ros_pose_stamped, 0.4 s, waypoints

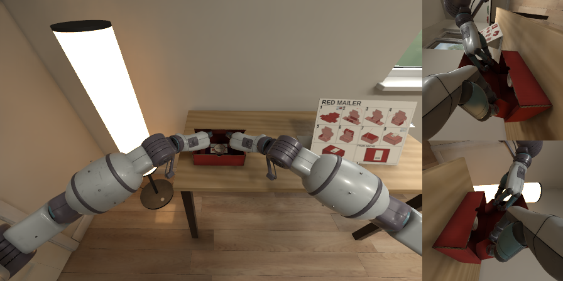R 753 -123 912, 82 -5 -57, 18 97 17, 7, tips 22 40 153, 29 59 153, 6 76 153. L 756 52 914, 82 2 -57, -14 97 -18, 5, tips 21 -39 153, 29 -58 153, 6 -72 153. Base. Head 0 43. Camera 214 0 1411, 73 0 -68, 0 -100 0
right_pose: {position: {x: 0.7528, y: -0.1228, z: 0.9122}, orientation: {x: 0.118, y: 0.878, z: 0.034, w: 0.462}}
right_gripper: {position: 0.0074}
right_thumb: {thumb_x: 0.0220, thumb_y: 0.0398, thumb_z: 0.1527}
right_index: {index_x: 0.0294, index_y: 0.0592, index_z: 0.1533}
right_middle: {middle_x: 0.0060, middle_y: 0.0759, middle_z: 0.1526}
left_pose: {position: {x: 0.7555, y: 0.0520, z: 0.9139}, orientation: {x: -0.104, y: 0.881, z: -0.045, w: 0.460}}
left_gripper: {position: 0.0052}
left_thumb: {thumb_x: 0.0208, thumb_y: -0.0393, thumb_z: 0.1532}
left_index: {index_x: 0.0293, index_y: -0.0576, index_z: 0.1532}
left_middle: {middle_x: 0.0065, middle_y: -0.0722, middle_z: 0.1528}
base: {forward: 0.0000, left: 0.0000, turn_left: 0.000}
head: {pan: 0.000, tilt: 0.751}

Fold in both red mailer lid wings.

right_pose: {position: {x: 0.7428, y: -0.1235, z: 0.8822}, orientation: {x: 0.128, y: 0.821, z: 0.017, w: 0.557}}
right_gripper: {position: 0.0000}
right_thumb: {thumb_x: 0.0220, thumb_y: 0.0508, thumb_z: 0.1497}
right_index: {index_x: 0.0290, index_y: 0.0520, index_z: 0.1502}
right_middle: {middle_x: 0.0060, middle_y: 0.0761, middle_z: 0.1526}
left_pose: {position: {x: 0.7464, y: 0.0538, z: 0.8815}, orientation: {x: -0.115, y: 0.823, z: -0.030, w: 0.555}}
left_gripper: {position: 0.0000}
left_thumb: {thumb_x: 0.0215, thumb_y: -0.0531, thumb_z: 0.1494}
left_index: {index_x: 0.0295, index_y: -0.0497, index_z: 0.1499}
left_middle: {middle_x: 0.0065, middle_y: -0.0721, middle_z: 0.1529}
head: {pan: 0.001, tilt: 0.752}
